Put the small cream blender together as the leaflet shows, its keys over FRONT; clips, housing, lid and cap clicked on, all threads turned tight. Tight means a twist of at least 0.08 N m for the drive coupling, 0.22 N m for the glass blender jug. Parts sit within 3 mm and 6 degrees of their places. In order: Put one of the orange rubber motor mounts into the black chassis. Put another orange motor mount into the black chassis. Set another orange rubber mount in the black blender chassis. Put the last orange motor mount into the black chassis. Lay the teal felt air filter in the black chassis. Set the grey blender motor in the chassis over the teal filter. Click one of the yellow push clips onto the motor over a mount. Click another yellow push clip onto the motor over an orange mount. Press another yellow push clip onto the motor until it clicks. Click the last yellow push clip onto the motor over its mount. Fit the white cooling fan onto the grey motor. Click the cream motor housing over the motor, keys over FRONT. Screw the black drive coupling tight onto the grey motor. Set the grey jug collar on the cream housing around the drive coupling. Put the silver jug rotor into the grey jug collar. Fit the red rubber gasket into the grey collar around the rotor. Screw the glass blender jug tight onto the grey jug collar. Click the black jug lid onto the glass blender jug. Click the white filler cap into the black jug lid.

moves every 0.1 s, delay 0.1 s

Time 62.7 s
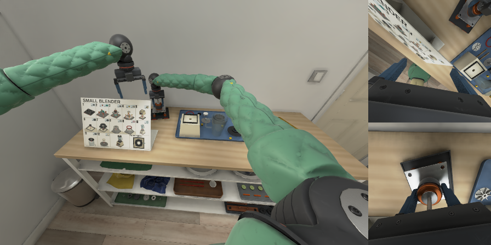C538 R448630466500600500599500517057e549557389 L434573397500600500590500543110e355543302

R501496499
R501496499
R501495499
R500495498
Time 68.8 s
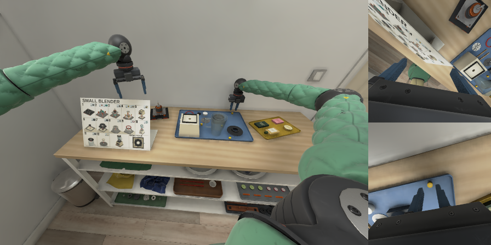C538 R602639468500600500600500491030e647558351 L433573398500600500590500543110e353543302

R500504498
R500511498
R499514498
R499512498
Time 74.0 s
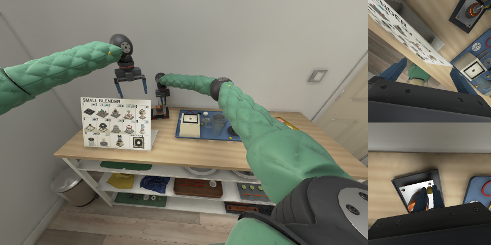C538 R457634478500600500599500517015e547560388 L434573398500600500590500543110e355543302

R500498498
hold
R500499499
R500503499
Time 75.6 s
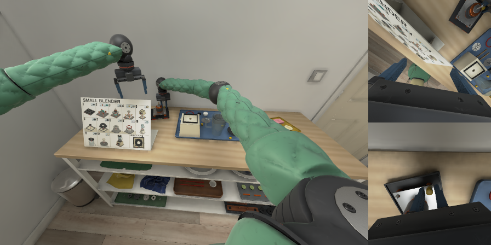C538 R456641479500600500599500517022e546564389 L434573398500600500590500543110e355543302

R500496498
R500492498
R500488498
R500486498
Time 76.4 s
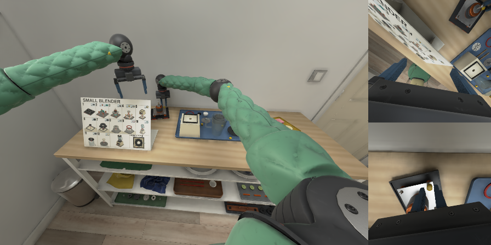C538 R456636479500600500599500517022e547562389 L434572398500600500590500543110e355543302

R500498498500500500485
hold
hold
hold
R500498498
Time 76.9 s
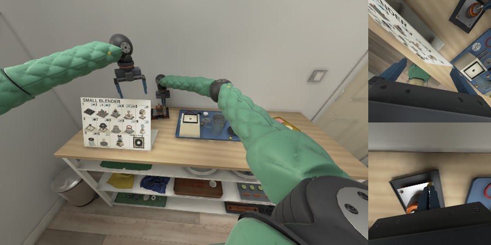C538 R456636479500600500599500517004e547562389 L434573398500600500590500543110e355543302

R500503499
R500509499
R500513498
R500514498
R500514498
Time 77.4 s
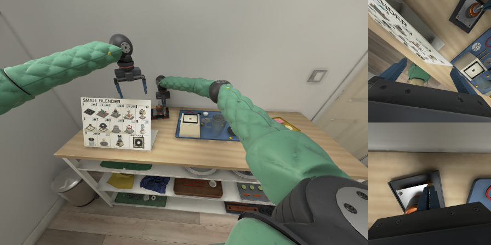C538 R456638479500600500599500517004e546563389 L434572398500600500590500543110e355543303

R500515498
hold
hold
R500502498
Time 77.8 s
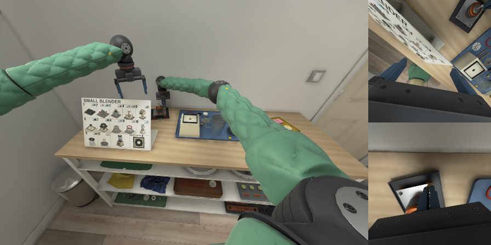C538 R456638480499600501599500517004e545564390 L434573399500600500590500543110e355543304

R502488496500501499500
R511469491500507500500e509484501
R524454483501515500526e530476501
R540459472501525500500
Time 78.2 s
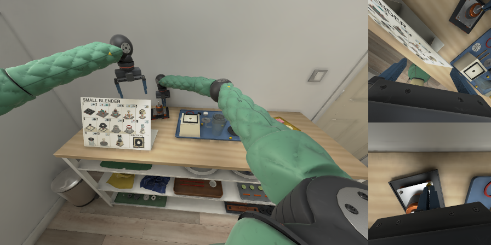C538 R458633477500600500599500513004e550559388 L434573398500600499590500543110e356543302

R551473464500532500500
R557483463499536501500
R555487464499536501500
R555488464499536500500
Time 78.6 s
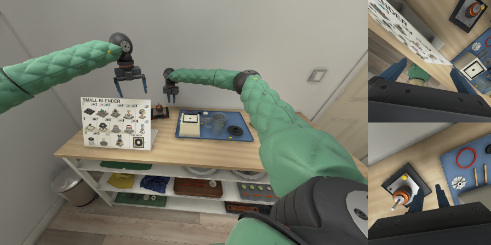C538 R477621466500600501596501471030e578551387 L434571398500600500590500543110e355542303

R555487463499537499500
R555485463499537500500e554495480
R556485462499537500500e552495478
R557487462499536500500
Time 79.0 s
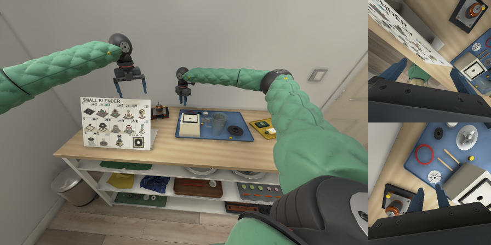C538 R500616451500600501568501427030e606548378 L434572398500600500590500543110e355543302

R556492463499536500500
R554507466500535500500
R548523469500531500500
R534541477499523500500e523515484
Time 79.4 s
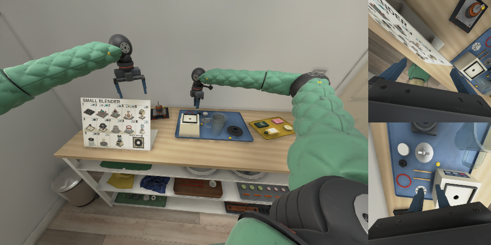C538 R523614437499600501523501403030e629549366 L433572398500600500590500543110e354543303

R520551486499514499500e506515496
R508548493e497515503
R502534497e493512506
R500517498500500500500
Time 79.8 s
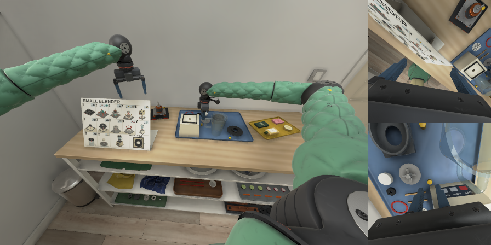C538 R533634430500600500499500400030e637555360 L433573398500600500590500543110e354543302

hold
hold
hold
R499505500
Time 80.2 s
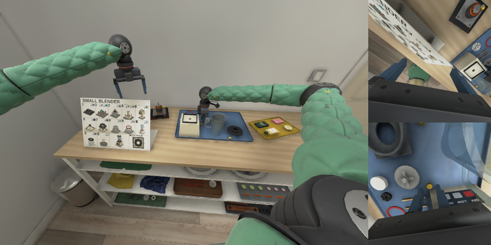C538 R534639430500600500499500400030e637556360 L433573398500600500590500543110e354543302

R499512500
R499514499
R500512498
R500510498
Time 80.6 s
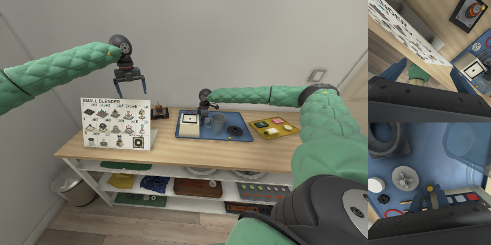C538 R534643430500600500499500400030e636557361 L433573398500600500590500543110e354543302

R499509498
R499506498
hold
hold
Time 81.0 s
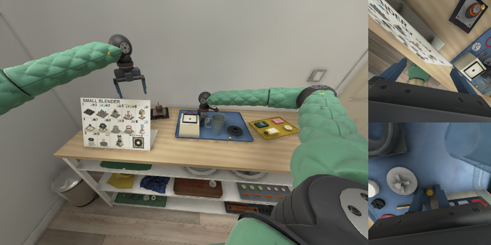C538 R534648430500600500499500400030e636559362 L433573398500600500590500543110e354543302

R500497499500500500480
hold
hold
hold
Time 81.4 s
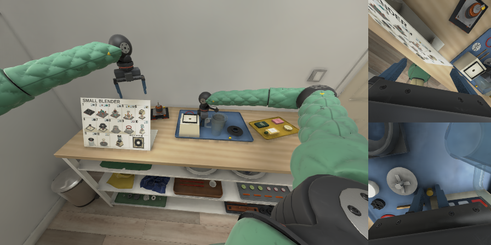C538 R534648430500600500499500400017e636559361 L433573398500600500590500543110e354543302

hold
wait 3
R499486499
R499472499
R499455498e499488501 Le505504505
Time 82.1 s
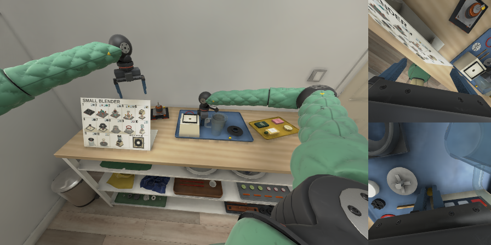C538 R534646430500600500499500400015e636558361 L433573398500600500590500543110e354543302

R499443498e498483501
R495435501500497500500
R487439505500493500500
R470450513500484500500
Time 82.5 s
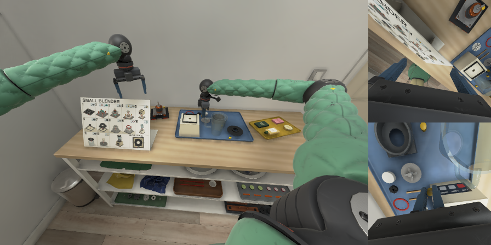C538 R533624430500600500501500400015e638551360 L433572398500600500590500543110e354543303

R455465520500475500500
R445483524500469499500e444490536
R441493526500466500500
R441497525501466500500
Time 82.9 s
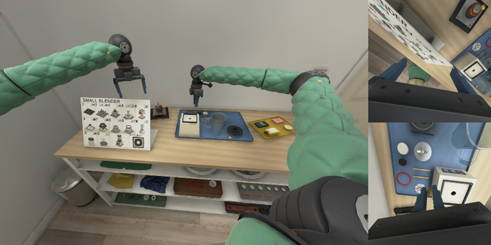C538 R516609439500600500533500406015e623546370 L433572399500600500590500543110e354543303

R442498525501466500500
R442497525501466500500
R442498526501466500500
R441499526501466500500e427504521
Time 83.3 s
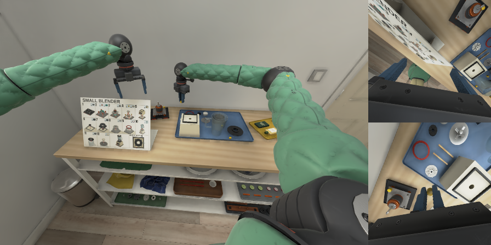C538 R492609450500600499575499434015e599546381 L434572398500600500590500543110e354543302

R442499526501466500500
R441498526501466501500
R442499526501466501500
R442499526501466500500
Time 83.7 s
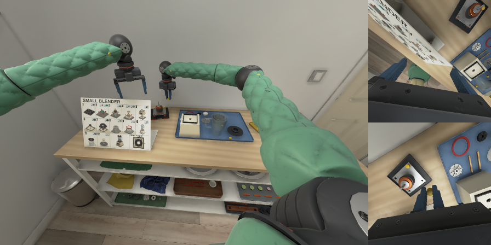C538 R467609461500600500598500478015e572546388 L434573398500600500590500543110e355543302

R443500525501467500500
R445509524501468500500
R453522520501472500500
R472540512501483500500
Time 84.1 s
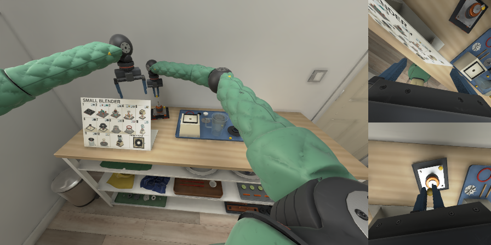C538 R443611472500600499596500527015e540550388 L434573398500600500590500543110e355543302

R490551504501493500500
R502549501
R503534499
R502515499501500500500
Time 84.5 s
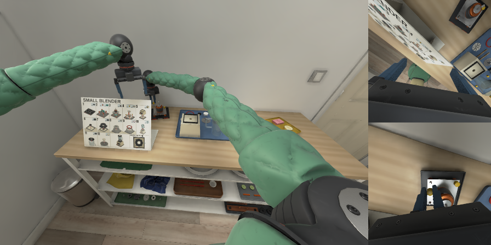C538 R435630476500600499591500542015e527560386 L435573398500600500590500543110e356543302

R501504498
hold
hold
R500502498
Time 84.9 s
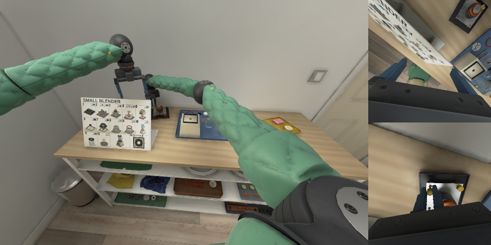C538 R436634476500600500591500542015e526562386 L434573398500600500590500543110e355543302

R501506498
R501508498
R501508498
R500508498
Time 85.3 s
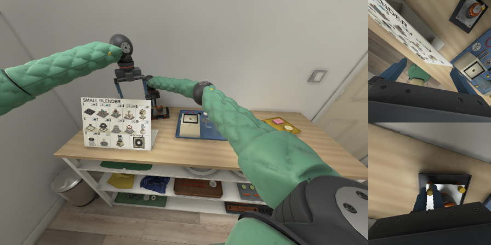C538 R436637476500600500591500542015e526564386 L434573398500600500590500543110e356543302

R500508498
hold
R501501498
hold
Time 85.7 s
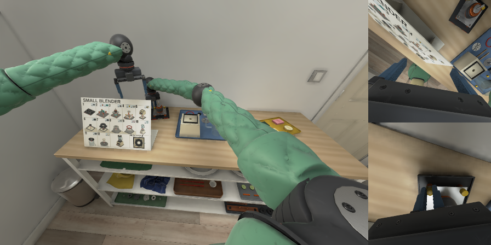C538 R435640476500600500591500542015e525566386 L434573398500600500590500543110e356543302

hold
R501501498500500500510
R501501498500500500507
hold
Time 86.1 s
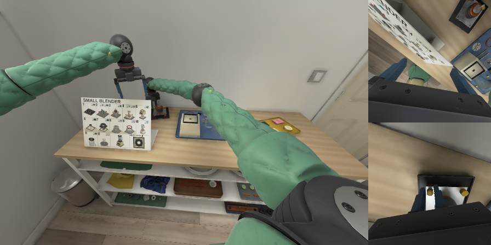C538 R436641476500600500591500542025e525566386 L434573398500600500590500543110e356543303

hold
R500494497
R501490496
R502486495
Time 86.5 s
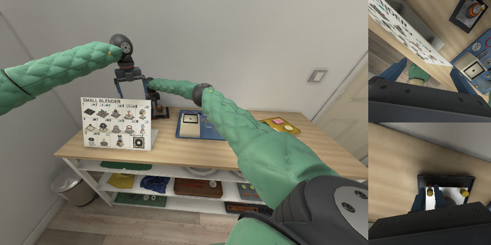C538 R436640476500600500591500542022e525566385 L434573398500600500590500543110e356543302

R502486495
R501489496
hold
hold
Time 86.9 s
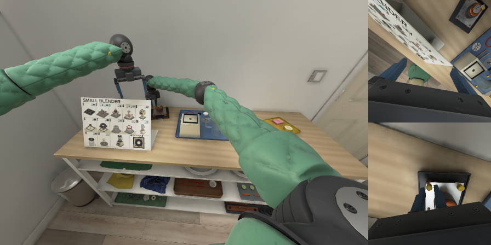C538 R436636475500600500591500542022e528563386 L434573398500600500590500543110e355543302

R500498498500500500485
hold
hold
hold
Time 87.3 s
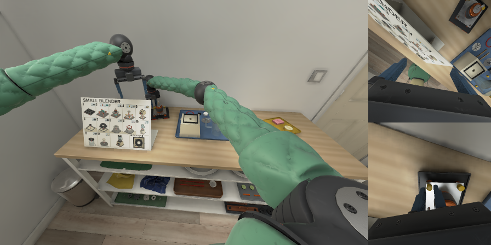C538 R436636475500600500591500542009e528563386 L434573398500600500590500543110e356543302

R500498498
R500503498
R500509498
R500513498
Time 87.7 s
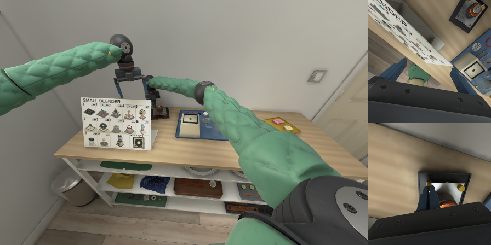C538 R436637475500600500591500542003e528563386 L434573398500600500590500543110e355543302

R500513498
R500514498
hold
hold
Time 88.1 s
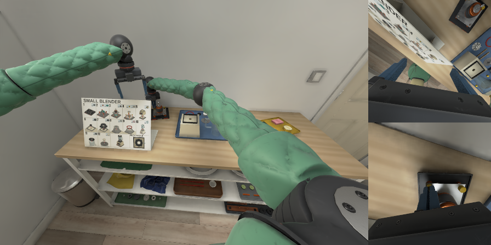C538 R436638476500600501591500542003e526565387 L434573399500600500590500543110e355544304

R501501498
R501486497500500500522
R503462496
R509440493501501500500
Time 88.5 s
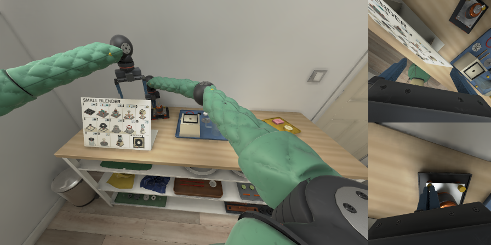C538 R436635475500600500591500542003e527564386 L434573398500600499590500543110e356543302

R521436485501502501500e522471504 Le503502503
R533443478501502501500
R545459474501503501500
R551475471500504500500
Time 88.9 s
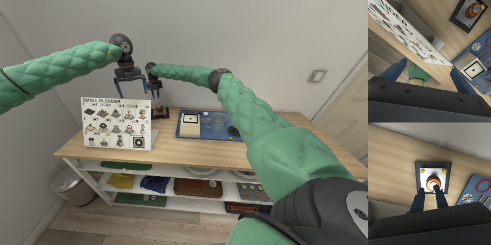C538 R446611469499600502592500540025e545550389 L435572398500600500590500543110e355543302

R557488468500504500500
R556493467501504500500
R558495465501504500500
R556495465500504501500
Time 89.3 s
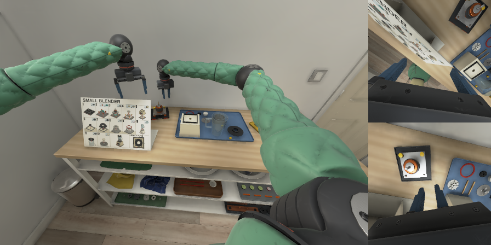C538 R469606456499600504594499534025e575545387 L434573398500600500590500543110e355543302

R557494465500504501500e557502484
R558495465501505500500e556501481
R558495465501505500500e553502479
R558496466500504500500e552504476
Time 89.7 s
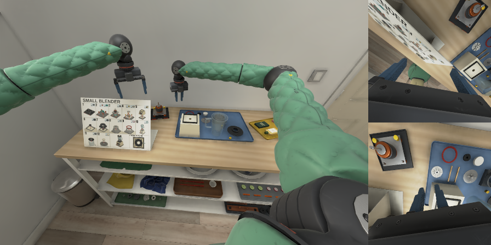C538 R493604442498600507596500528025e604545379 L434573398500600500590500543110e354543302

R559496466501504500500
R557495466501504500500
R558495465501504500500
R556495466501504500500
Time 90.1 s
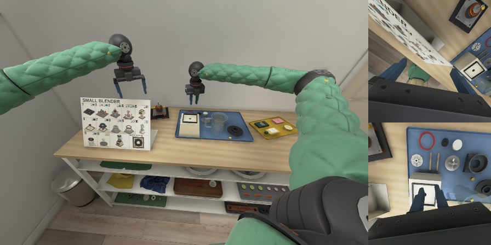C538 R518602428498600509597500522025e629546366 L433572398500600500590500543110e354543302

R557495466501504500500e545505462
R557494466501504500500
R558494466501504500500
R558496466501504500500
